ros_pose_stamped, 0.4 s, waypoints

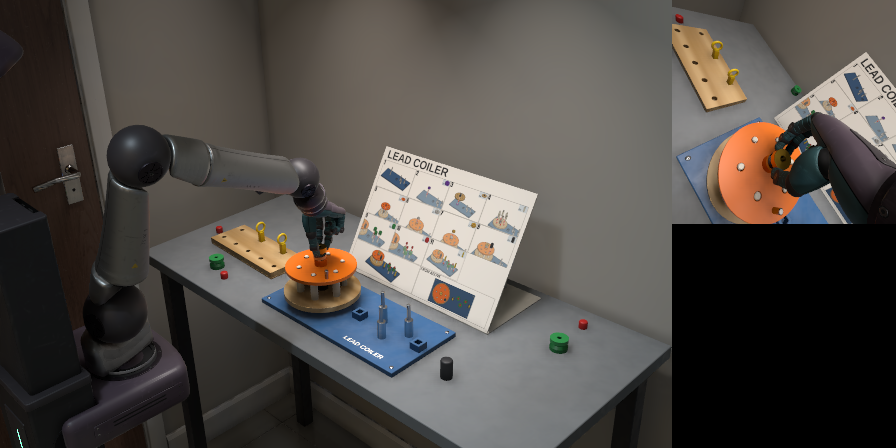R 510 -59 938, -1 0 -100, 89 46 -1, 22, tips 14 28 124, 24 65 125, 6 65 125, -10 40 59, -21 40 54. Base. Camera -463 -1225 1733, 59 68 -44, 74 -68 -5
pose: {position: {x: 0.5103, y: -0.0588, z: 0.9383}, orientation: {x: -0.521, y: -0.853, z: 0.005, w: 0.004}}
gripper: {position: 0.0220}
thumb: {thumb_x: 0.0143, thumb_y: 0.0281, thumb_z: 0.1239}
index: {index_x: 0.0243, index_y: 0.0647, index_z: 0.1251}
middle: {middle_x: 0.0061, middle_y: 0.0655, middle_z: 0.1247}
ring: {ring_x: -0.0098, ring_y: 0.0404, ring_z: 0.0589}
little: {little_x: -0.0211, little_y: 0.0396, little_z: 0.0536}
base: {forward: 0.0000, left: 0.0000, turn_left: 0.000}

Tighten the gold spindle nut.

pose: {position: {x: 0.5096, y: -0.0589, z: 0.9376}, orientation: {x: -0.768, y: -0.640, z: 0.004, w: -0.001}}
gripper: {position: 0.0072}
thumb: {thumb_x: 0.0182, thumb_y: 0.0470, thumb_z: 0.1179}
index: {index_x: 0.0226, index_y: 0.0555, index_z: 0.1224}
middle: {middle_x: 0.0063, middle_y: 0.0568, middle_z: 0.1216}
ring: {ring_x: -0.0098, ring_y: 0.0414, ring_z: 0.0567}
little: {little_x: -0.0210, little_y: 0.0404, little_z: 0.0523}
